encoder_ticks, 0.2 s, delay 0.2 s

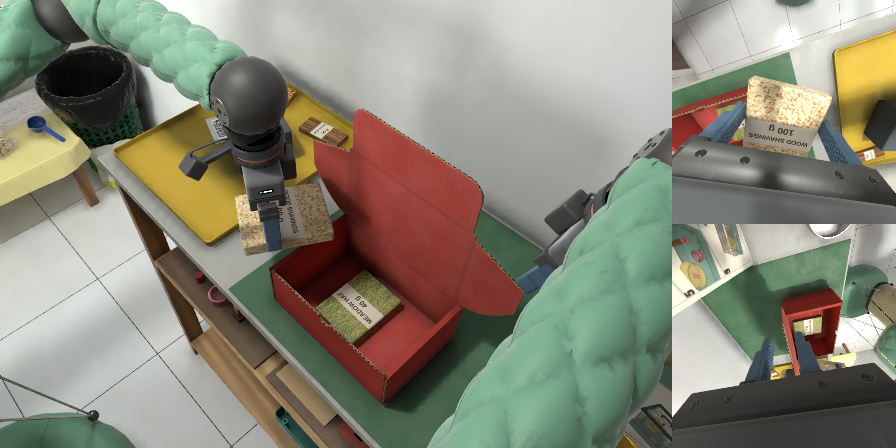R joints -34 122 41 76 134 -95 -82, 767 -593 252, -1 34 -94, -100 -4 0, 30. L joints 106 4 -82 92 106 -98 63, 634 -252 157, 0 1 -100, 47 88 1, 99. Torso joints 454. Base. Camera 374 -704 750, 42 48 -77, 75 -66 -1
1657,3433,2513,2916,3575,967,1111,30,3251,2096,1114,3099,3249,931,2759,99,454,0,0,2048

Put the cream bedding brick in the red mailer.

1657,3434,2513,2916,3575,966,1112,30,3276,1990,1092,2960,3255,945,2917,90,453,0,0,2048
